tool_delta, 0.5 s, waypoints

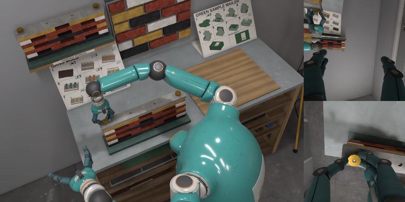R -357 1205 923, -1 100 0, 81 0 59, 21, tips 0 -22 144, 12 16 146, -12 18 147. L -396 959 551, -62 24 74, -77 0 -64, 126, tips 0 75 145, 12 -74 147, -12 -74 147. Base. Camera 1421, -8 76 65, 99 10 0

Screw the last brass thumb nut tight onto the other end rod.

R499500499500500409510t500495500i500504500m500505499 L500500500 B500500500
